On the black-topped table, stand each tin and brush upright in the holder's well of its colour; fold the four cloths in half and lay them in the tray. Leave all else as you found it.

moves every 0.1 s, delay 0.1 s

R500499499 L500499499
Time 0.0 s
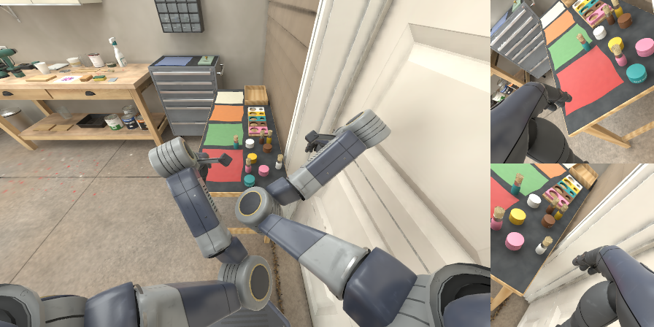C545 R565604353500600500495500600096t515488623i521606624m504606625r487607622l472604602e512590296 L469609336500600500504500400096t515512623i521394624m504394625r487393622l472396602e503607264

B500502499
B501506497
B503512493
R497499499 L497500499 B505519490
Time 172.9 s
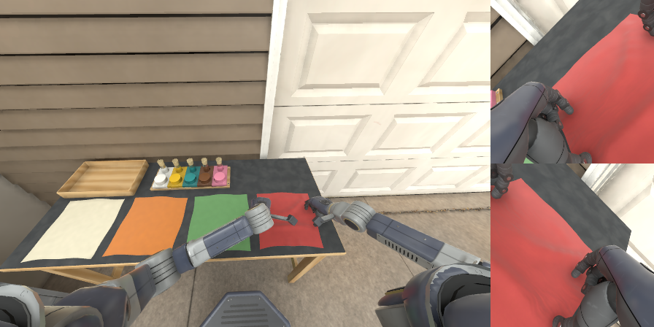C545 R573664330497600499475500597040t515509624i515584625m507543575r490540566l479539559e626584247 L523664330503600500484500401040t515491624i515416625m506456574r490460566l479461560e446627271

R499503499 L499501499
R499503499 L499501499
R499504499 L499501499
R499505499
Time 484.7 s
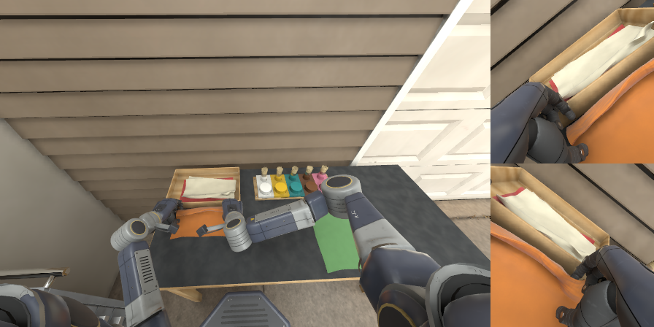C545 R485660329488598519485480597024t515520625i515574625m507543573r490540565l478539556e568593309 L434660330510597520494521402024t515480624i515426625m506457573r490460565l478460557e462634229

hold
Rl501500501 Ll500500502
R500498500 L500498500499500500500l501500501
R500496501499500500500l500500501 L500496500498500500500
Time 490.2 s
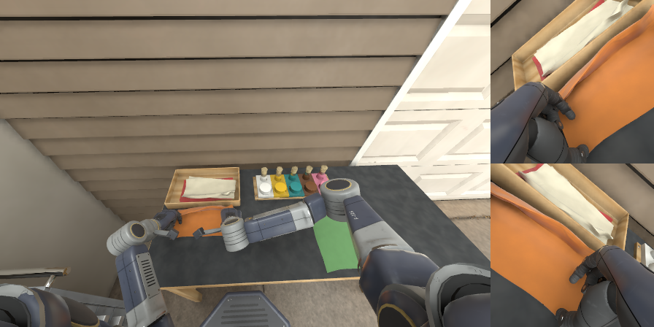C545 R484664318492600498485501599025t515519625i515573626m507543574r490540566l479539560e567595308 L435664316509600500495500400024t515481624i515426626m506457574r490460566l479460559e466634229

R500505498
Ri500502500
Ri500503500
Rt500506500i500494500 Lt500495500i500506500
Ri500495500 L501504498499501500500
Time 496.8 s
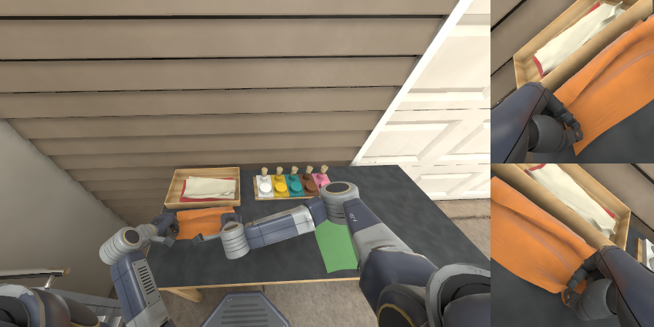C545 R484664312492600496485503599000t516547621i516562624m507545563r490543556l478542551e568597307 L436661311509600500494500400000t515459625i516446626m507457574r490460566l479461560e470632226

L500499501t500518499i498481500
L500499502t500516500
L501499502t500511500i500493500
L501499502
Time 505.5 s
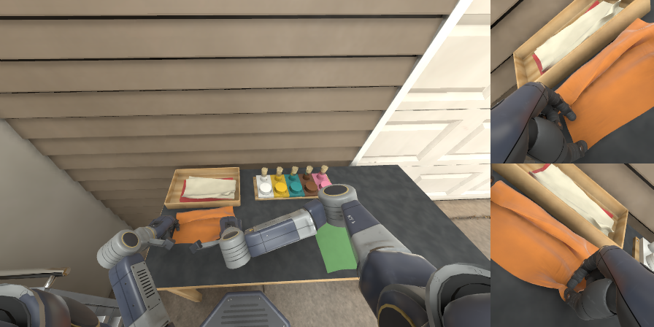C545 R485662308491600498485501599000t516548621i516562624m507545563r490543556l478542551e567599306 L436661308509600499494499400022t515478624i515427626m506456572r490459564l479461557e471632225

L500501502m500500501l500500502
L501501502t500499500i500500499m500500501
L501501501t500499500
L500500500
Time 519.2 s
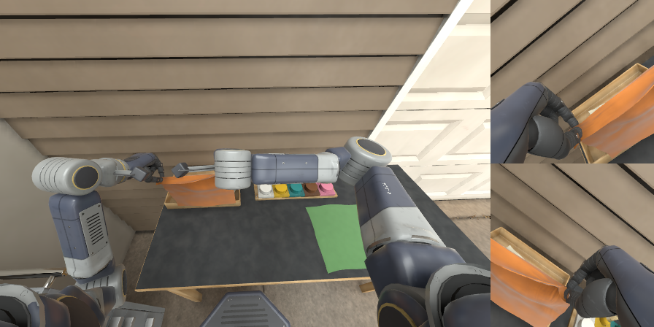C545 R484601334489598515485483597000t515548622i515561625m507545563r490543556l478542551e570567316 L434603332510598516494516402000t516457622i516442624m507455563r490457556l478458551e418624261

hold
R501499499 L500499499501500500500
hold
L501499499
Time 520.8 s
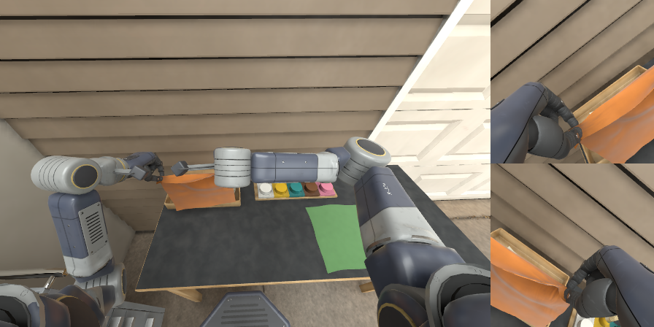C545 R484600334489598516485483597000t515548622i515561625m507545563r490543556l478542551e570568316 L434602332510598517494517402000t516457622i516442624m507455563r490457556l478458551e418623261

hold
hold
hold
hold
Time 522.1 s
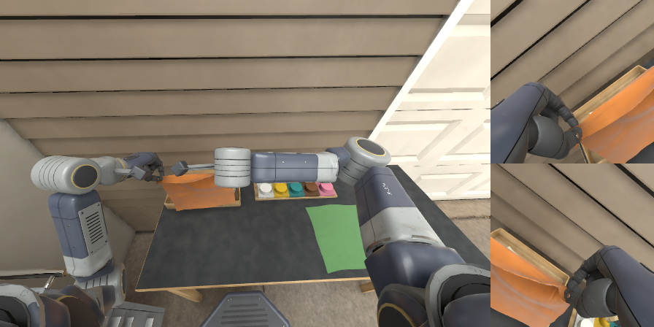C545 R484601334489598516485483597000t515548622i515561625m507545563r490543556l478542551e570568316 L434602332510598517494517402000t516457622i516442624m507455563r490457556l478458551e418623261

R499509509 L499503508
R498511511 L498504511
R498512514 L498504514
R498510516501500500500 L498503516
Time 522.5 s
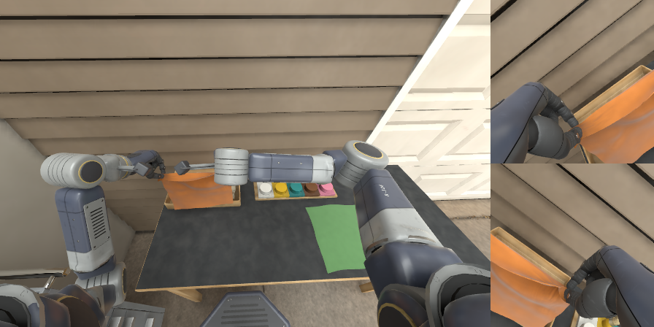C545 R483605339489598515485483597000t515548622i515561625m507545563r490543556l478542551e570570315 L433604337510598516494517402000t516457622i516442624m507455563r490457556l478458551e418623262

R499507517e502500500 L499502518501500500500
R500504518501500500500 L500502518
R501502519502500500500 L500503518502500500500
R501503519502500501500 L500503518
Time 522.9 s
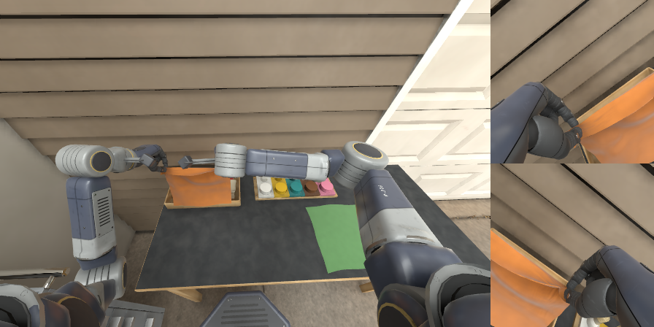C545 R482608347489598516485482597000t515548622i515561625m507545563r490543556l478542551e570570315 L432605345510598517494518402000t516457622i516442624m507455563r490457556l478458551e417622265

R500505518502500501500 L500505518502500500500
R500507517503500501500 L500507517503500500500
R500509516 L500509516503500500500
R501511515502500500500e501504499 L500510515503500500500
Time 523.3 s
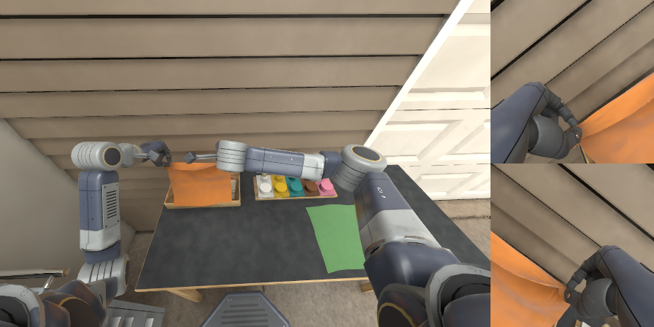C545 R481611356488597520485479597000t515548622i515561625m507545563r490543556l478542551e570572315 L432608353511597520494521402000t516457622i516442624m507455563r490457556l478458551e418621266

R500512513503500500500e501504499 L501512513503500500500
R500513512503500501500e499506499 L501514512
R500514512502500501500 L500515512502499500500
R501514512502500500500 L500514512503499500500
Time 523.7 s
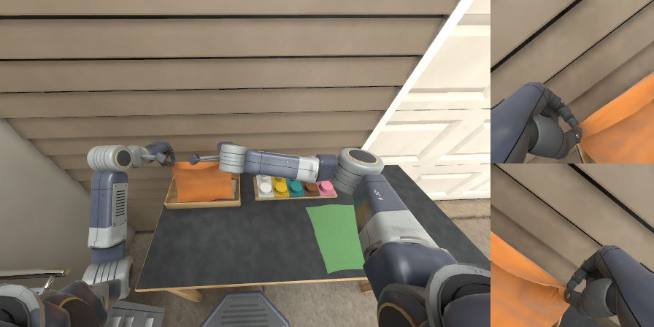C545 R481617362488597523485476596000t515548622i515561625m507545563r490543556l478542551e570575314 L432614360511597523494523403000t516457622i516442624m507455563r490457556l478458551e420623266

R501513510502500500500 L501512510
R500511509502500501500 L500511508502500500500
R500509507 L500509507
R501507505501500500500 L501506505e498499499
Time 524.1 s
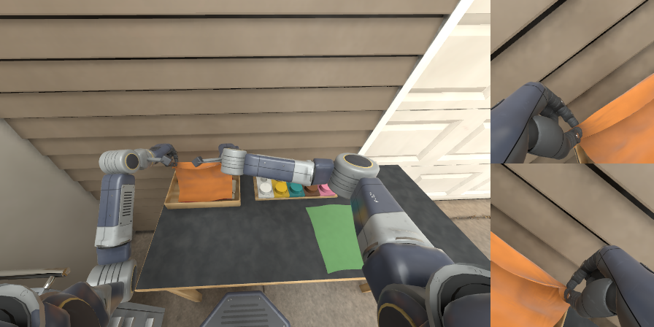C545 R481622367487596525485473595000t515548622i515561625m507545563r490543556l478542551e570578314 L431620365511596526494526404000t516457622i516442624m507455563r490457556l478458551e422624264

R501503502501500500500 L501503502501500500500
hold
hold
hold
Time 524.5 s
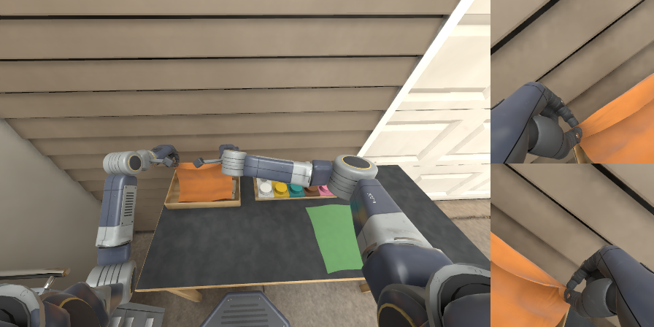C545 R481624368487596526485473595000t515548622i515561625m507545563r490543556l478542551e569579313 L432622366511596526494527404000t516457622i516442624m507455563r490457556l478458551e422624264

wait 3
R501500503 L501499503
R500501507501500500500 L500500508501500500500
R500501511502500500500 L500500511502500500500
R500501513502500501500e497498501 L500502513502500500500
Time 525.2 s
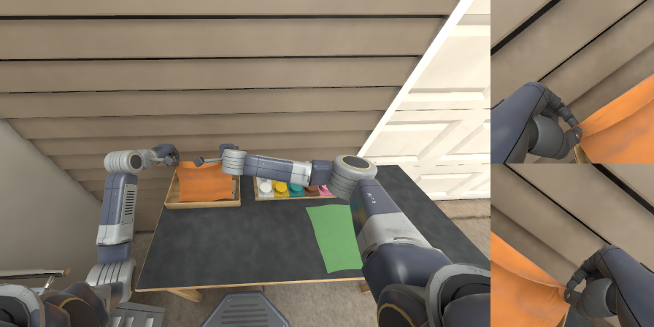C545 R481624370487596526485472595000t515548622i515561625m507545563r490543556l478542551e569580314 L431622368511596527494528404000t516457622i516442624m507455563r490457556l478458551e421624265

R501503514502500501500 L501503514502500500500
R501506514502500500500 L501506513502500500500
R501510511502500500500 L500509511502500500500
R500512508 L500512509502500500500
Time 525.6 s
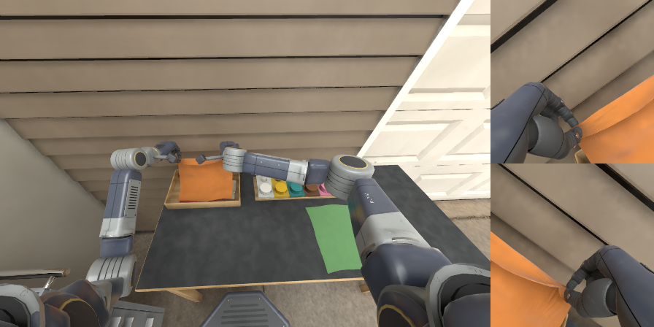C545 R481626376487595529485470594000t515548622i515561625m507545563r490543556l478542551e567580314 L431624374511595529494530405000t516457622i516442624m507455563r490457556l478458551e421622267

R500514507502500501500 L501514507502500500500
R500515506 L501515505
R501514505502500500500 L501514504502500500500
R501513504e496504499 L501513504
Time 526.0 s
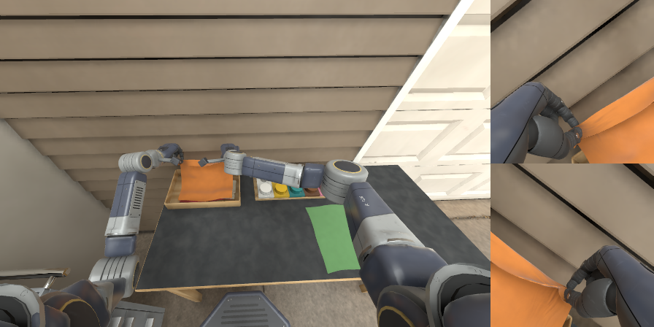C545 R480632380486594531485468593000t515548622i515561625m507545563r490543556l478542551e566583313 L431630378511594531494532405000t516457622i516442624m507455563r490457556l478458551e423623267

R501511503e496503500 L500511503
R501507502e498503499 L500508502501500500500
Re499502499
R501500499 L501500499
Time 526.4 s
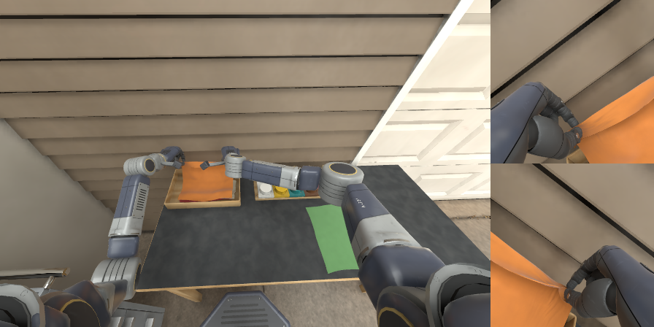C545 R480637382487594532485467593000t515548622i515561625m507545563r490543556l478542551e564585312 L431635380512594533494534406000t516457622i516442624m507455563r490457556l478458551e424624266

hold
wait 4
R501499500
hold
hold
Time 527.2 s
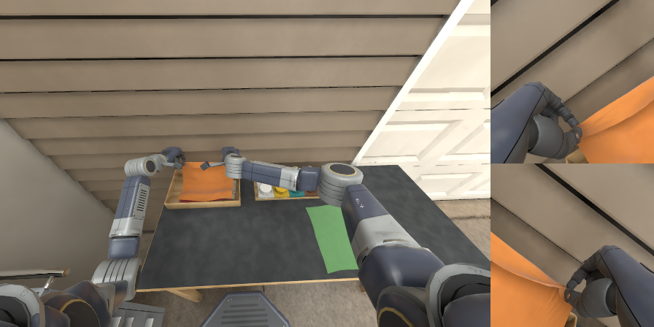C545 R481638382487594532485467593000t515548622i515561625m507545563r490543556l478542551e564585312 L431635380512594533494534406000t516457622i516442624m507455563r490457556l478458551e424624266

hold
R501501496 L501502496
R501503493 L501505492
R502506490 L501507489
R502508489 L501508487499500500500
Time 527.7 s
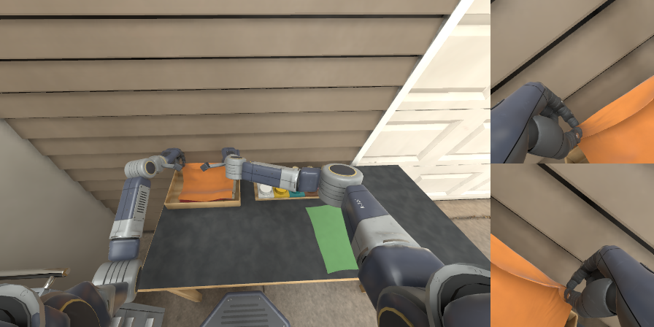C545 R481639381487594532485466593000t515548622i515561625m507545563r490543556l478542551e565587312 L431637378512594533494534406000t516457622i516442624m507455563r490457556l478458551e425626263

R501509488499500500500 L501510487
R501509487 L502511487498500501500
R501509487498500500500e501503499 L502511486498500501500
R501509487498500500500e501502499 L501510486498500500500
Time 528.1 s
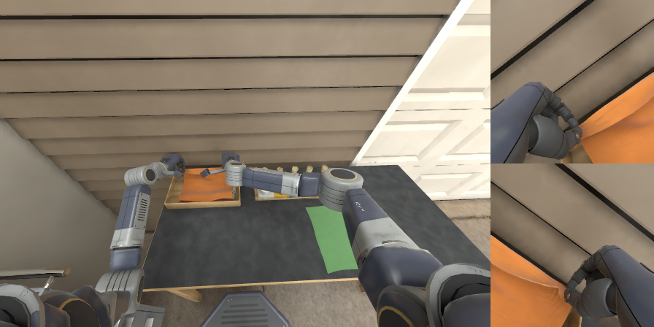C545 R481643376487594531485467593000t515548622i515561625m507545563r490543556l478542551e566589311 L431641373511594531494532405000t516457622i516442624m507455563r490457556l478458551e427628260

R502508487498500500500 L501510485498500500500
R501508486498500500500 L501510485498500500500
R501508486498500499500 L501509485498500500500
R501508486498500499500 L502508485498500500500
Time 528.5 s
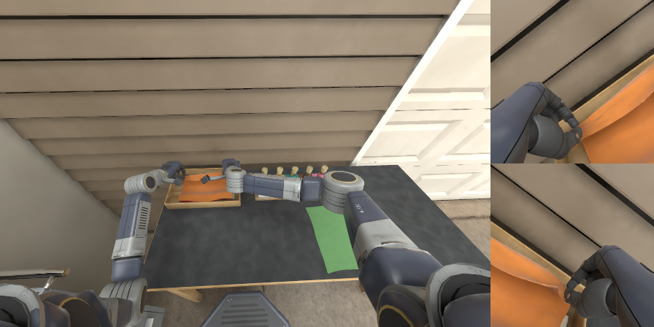C545 R481647371487595528485470594000t515548622i515561625m507545563r490543556l478542551e567591310 L431646367511595529494530405000t516457622i516442624m507455563r490457556l478458551e430630255

R501507485498500500500 L502508485498500500500
R502506485 L501507485498500500500
R501504486499500500500e502502499 L501505485
R501503487e501500500 L501503486499500501500
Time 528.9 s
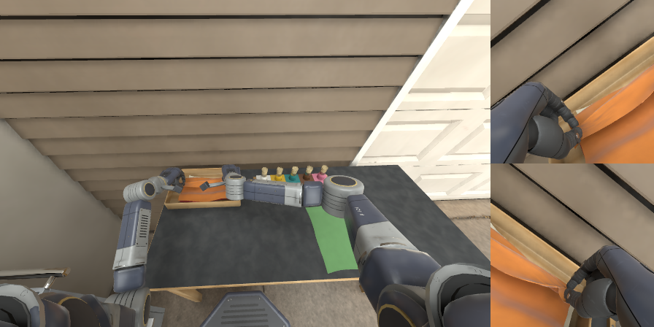C545 R481650365487596525485473595000t515548622i515561625m507545563r490543556l478542551e568594308 L432650361511596526494527404000t516457622i516442624m507455563r490457556l478458551e434632250

R501502489499500500500 L500502489
R501501492 L501502492499501500500
L501501495
hold
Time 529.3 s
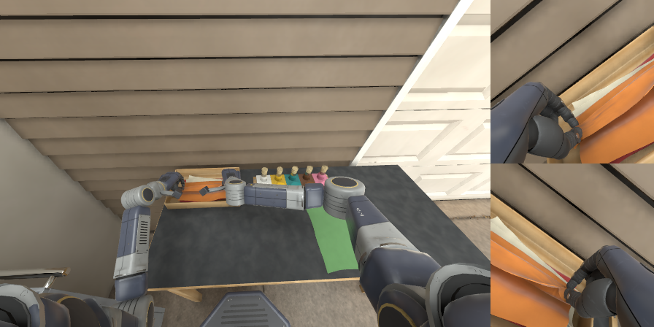C545 R482651360487596524485474595000t515548622i515561625m507545563r490543556l478542551e569594308 L432651356511596525494525403000t516457622i516442624m507455563r490457556l478458551e436634246

hold
hold
hold
R501496500 L500495501
R501492502 L500491503
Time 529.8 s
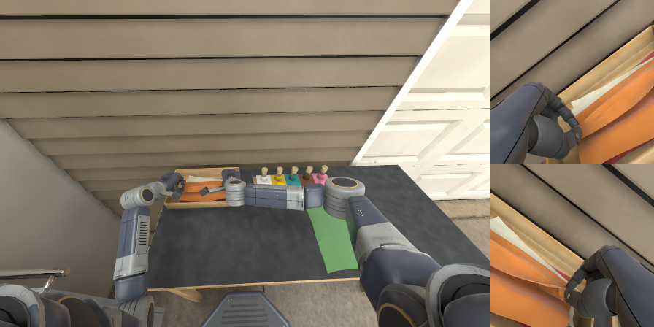C545 R482651360487596524485474595000t515548622i515561625m507545563r490543556l478542551e569594308 L432651356511596524494525403000t516457622i516442624m507455563r490457556l478458551e437634246

R500489504 L500487505501499500500
R500486505501500500500 L501484506
R500484506 L501482507501500500500
R501482507501500500500 L500480508
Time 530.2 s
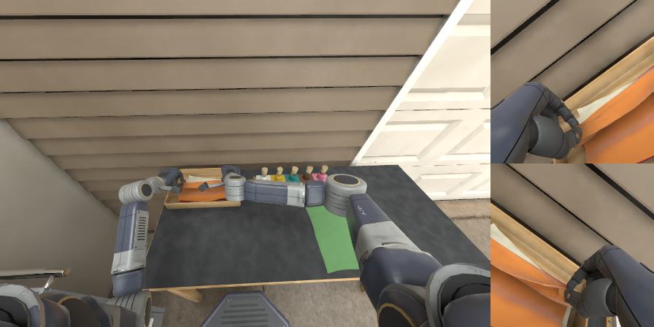C545 R481646362488596525485473595000t515548622i515561625m507545563r490543556l478542551e569592309 L432646359511596525494526404000t516457622i516442624m507455563r490457556l478458551e434633249

R500481508e500488505 L500479509501500500500
R500481508501500500500e499488505 L500479510
R500482509e499490504 L500480511501500500500
R500482510501500500500e499490504 L500481511e486491515
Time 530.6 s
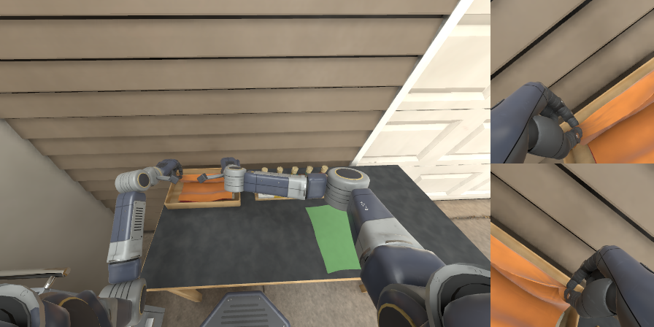C545 R481638366488596526485472595000t515548622i515561625m507545563r490543556l478542551e569588311 L432637363511596526494527404000t516457622i516442624m507455563r490457556l478458551e430630255

R500482511e499490504 L500480511501500500500
R500482510501500501500e499490504 L500480511
R500483511 L501482513501500500500
R501485514501500500500 L500484515502500500500
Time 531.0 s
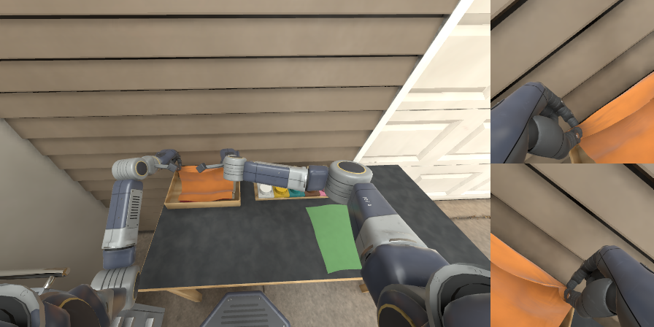C545 R481631371487595527485471595000t515548622i515561625m507545563r490543556l478542551e568583313 L431629369511596527494528404000t516457622i516442624m507455563r490457556l478458551e424626262

R501488516502500500500 L500487516
R500490517 L500490518502500500500
R500495518502500501500 L500495519503500500500
R500500518503500500500 L500500518503500500500
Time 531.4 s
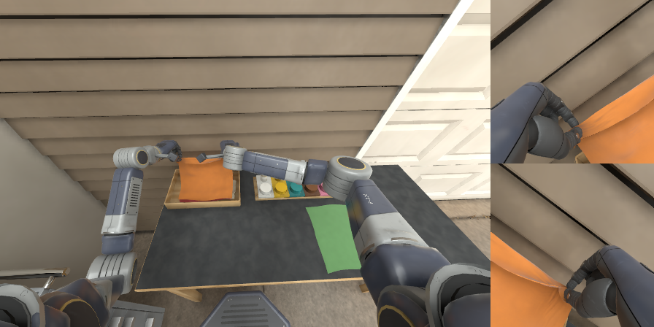C545 R481626379487595529485470594000t515548622i515561625m507545563r490543556l478542551e567580314 L431624377511595530494530405000t516457622i516442624m507455563r490457556l478458551e421622269

R501508514503500500500e492501501 L500508514502500500500
R501515509 L500515509502500500500
R501519506 L501519506
R500520505501500501500 L501520504501500500500
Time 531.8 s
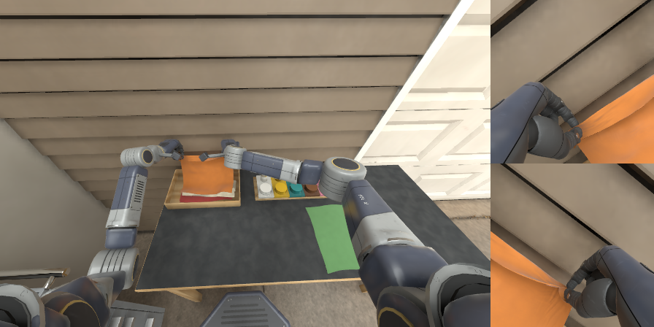C545 R481631385487594531485467593000t515548622i515561625m507545563r490543556l478542551e564581314 L431629383511594532494533406000t516457622i516442624m507455563r490457556l478458551e422621271

R501520503 L501520503
R501521501 L501520502
R501520501 L501520500
R501519500e494507498 L501519500
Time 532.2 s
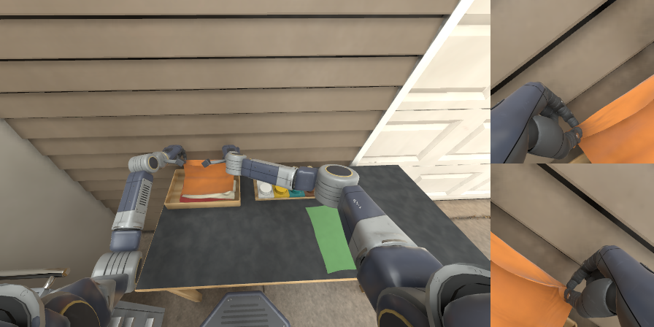C545 R480640387486594532486466593000t515548622i515561625m507545563r490543556l478542551e562586312 L431638385511594533494534406000t516457622i516442624m507455563r490457556l478458551e424622270

R501516500e494504499 L501516500
R501513500 L500513499
R501510499 L500510499
R501507499 L500508499
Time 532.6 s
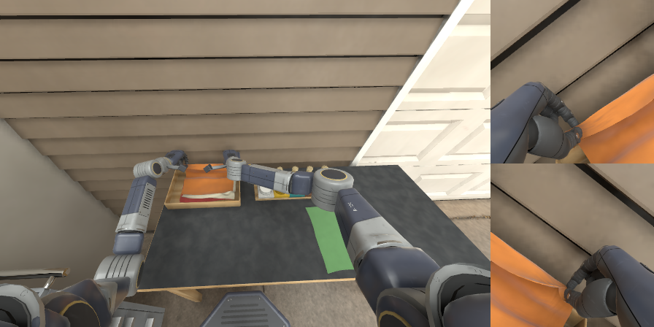C545 R480647387486594532486466593000t515548622i515561625m507545563r490543556l478542551e560589311 L431645385511594533494534406000t516457622i516442624m507455563r490457556l478458551e425624268

L501503500
R500501499
hold
hold
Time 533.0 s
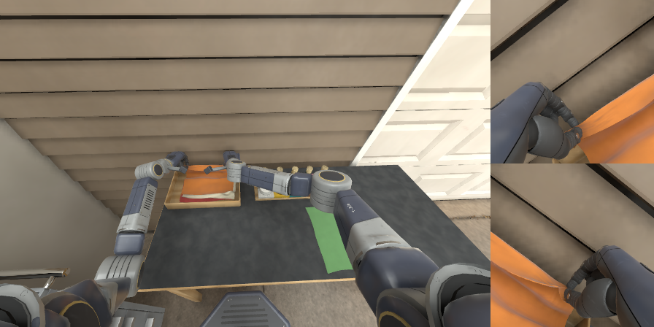C545 R480649388486594532486466593000t515548622i515561625m507545563r490543556l478542551e560590311 L431647385511594533494534406000t516457622i516442624m507455563r490457556l478458551e425624268

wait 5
R501500497 L502500496499500500500
R501501494498500499500 L502502492
R501502491497500499500 L501504490498500500500
R501502490497500500500 L501505489497500501500
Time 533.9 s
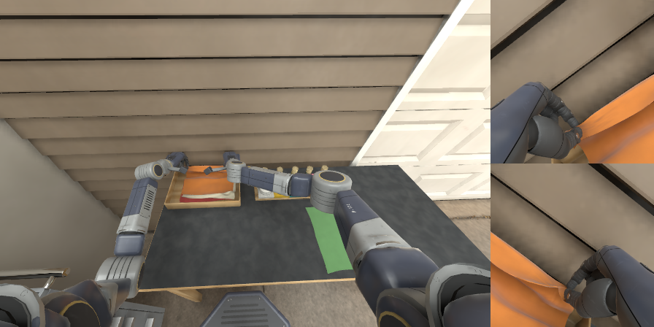C545 R480650386487594531485467593000t515548622i515561625m507545563r490543556l478542551e560591311 L431647384511594532494533406000t516457622i516442624m507455563r490457556l478458551e426624267

R502503489497500500500 L501505487496500501500
R501503489496500499500 L502505486496500500500
R501503489496500499500 L501504487496500500500
R501502488495500499500 L501504487495500500500
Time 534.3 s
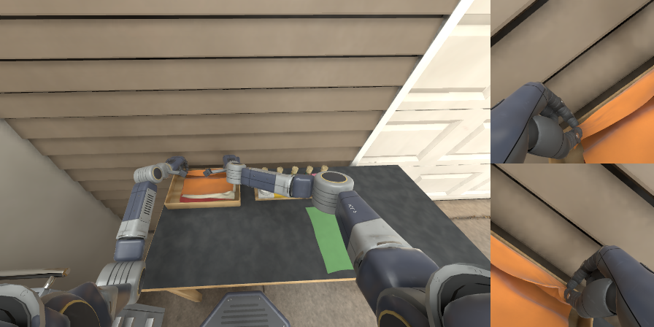C545 R481651382487596526485472595000t515548622i515561625m507545563r490543556l478542551e561591310 L431650379511596527494528404000t516457622i516442624m507455563r490457556l478458551e426626264

R501502488495500499500 L501504486495500500500
R502501489496500500500e502497501 L501503486495500501500
R502501487496500500500 L501502486495500501500
R501500487495500499500 L502501487495500500500e497500497
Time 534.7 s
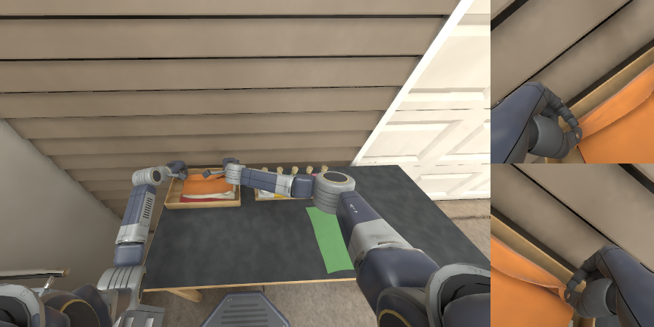C545 R481653377488597519485479597000t515548622i515561625m507545563r490543556l478542551e562591310 L431652373510597520494521402000t516457622i516442624m507455563r490457556l478458551e427627262

R501500488495500499500 L501500488496500500500
R501499489496500499500 L501499489496500500500
R501499491497500500500 L501500490496501500500
R501499493497500500500 L501500492
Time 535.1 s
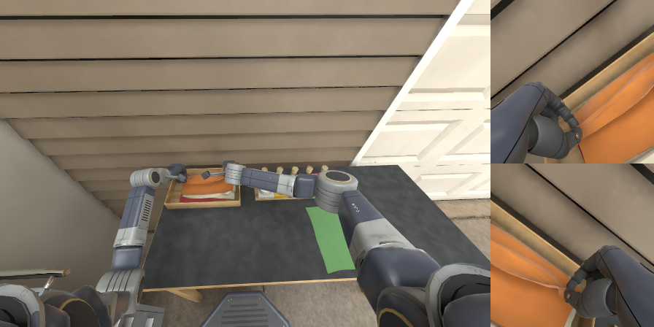C545 R481653372490599513485486598000t515548622i515561625m507545563r490543556l478542551e563590311 L432653367510599514494514401000t516457622i516442624m507455563r490457556l478458551e427628260

L501499496499500501500
R500499498
hold
R501499499
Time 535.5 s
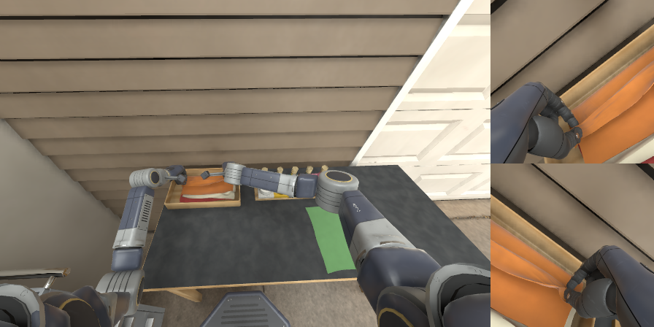C545 R481653370490599510485488598000t515548622i515561625m507545563r490543556l478542551e563590311 L432653366509599511494512401000t516457622i516442624m507455563r490457556l478458551e427628260

hold
hold
hold
R501500496501500500500 L501499496501500500500
R501500494502500500500 L501499493
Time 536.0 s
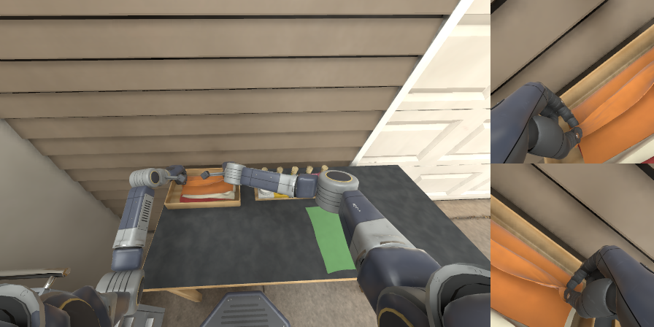C545 R481653370490599510485488598000t515548622i515561625m507545563r490543556l478542551e564590310 L432653366509599511494512401000t516457622i516442624m507455563r490457556l478458551e427628260

R501500491502500501500 L501500491502500499500
R501499491503500501500 L501500491503500500500
R501500490503500500500 L501501491503500500500
R501501491503500500500e502501499 L501501491503500500500
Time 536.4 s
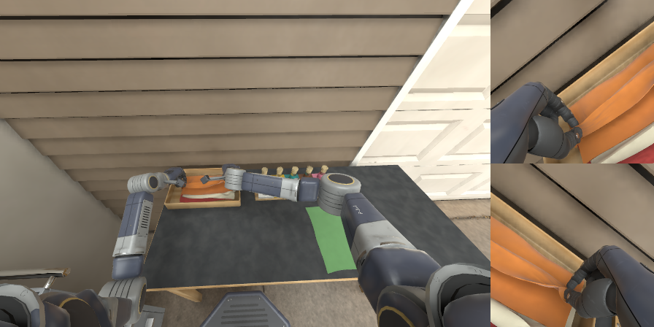C545 R481653367489598514485484598000t515548622i515561625m507545563r490543556l478542551e565592310 L432653362510598515494515401000t516457622i516442624m507455563r490457556l478458551e429630256

R501501492 L501501492502500500500
R501499494502500501500 L501500494502500500500
R501500496 L500500496
hold
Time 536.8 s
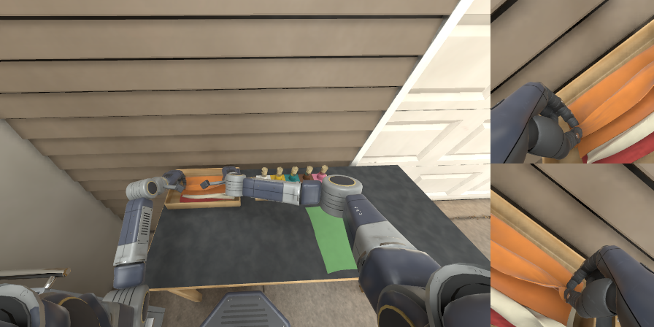C545 R482653364488598517485481597000t515548622i515561625m507545563r490543556l478542551e567593309 L432654360510598518494519402000t516457622i516442624m507455563r490457556l478458551e432632252

hold
R500499499
hold
Rt501502498i501492497m500500502r500499502l500499501 Lt500497499i501505498m500500502r500501502l500501501
Rt500487502i500502500m499499507r500499503l501499503 Lt499511502i500495501m500501507r500501504l501502505
Rt500476503i500509501r500498508l501498507 Lt499520502i499488501m500500507r500503507l501503506
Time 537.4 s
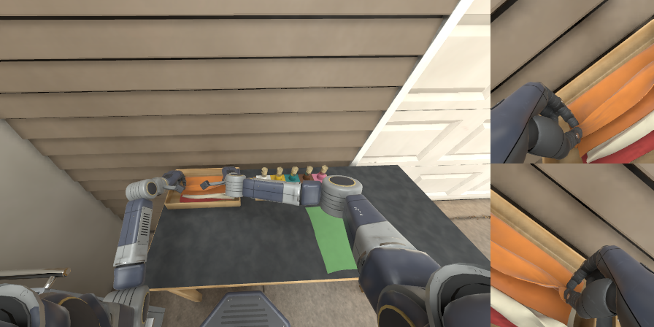C545 R481653364488598517485481597000t515545622i516560624m507544565r490542558l478541552e567593309 L432654360510598518494519402000t516458622i516442624m507456565r490458558l478459552e432632251

Rt499476502i499512501m499499509r500498507l501499505 Lt499521502i499486502m500501509r500502507l501502506
Rt500485501i500508501l500499503 Lt499513501i499491501r500501505
Ri500503500r500499503l500500502 Lt500505500r500500502
Rt500499500 Lt500501500r500500502l500500502
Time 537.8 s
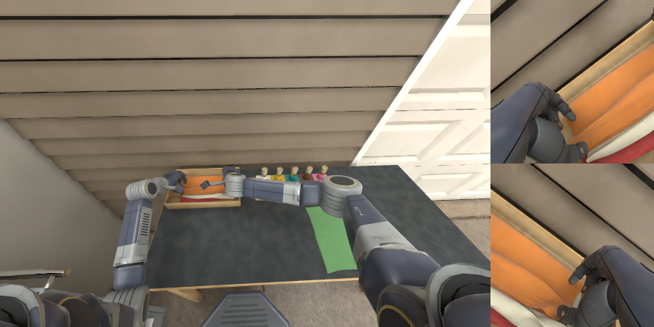C545 R481653364488598517485481597020t515522625i516571625m506543574r490540565l478539557e567593309 L432654360510598518494519402020t515478624i515429625m507457574r490460565l479461558e432632251

Rl500500502
hold
hold
Rl501500501
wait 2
R501495498 L500495498
R501489498 L500489498
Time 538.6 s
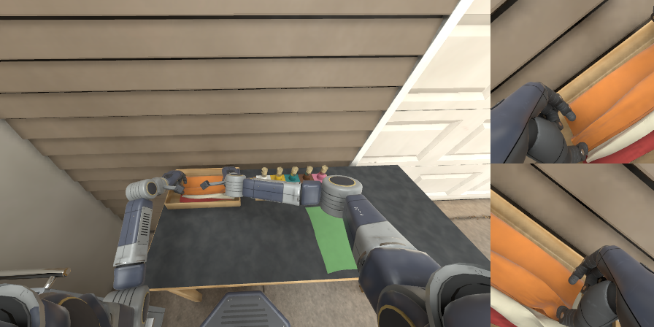C545 R481653364488598517485481597020t515522624i516571625m506543574r490540566l479539560e567593309 L432654360510598518494519402020t515478624i515429625m507457574r490460566l478461560e432632251

R502485497 L500484497
R502483495 L500482496
R501482493e503491504 L500481495
R501482493 L501481495
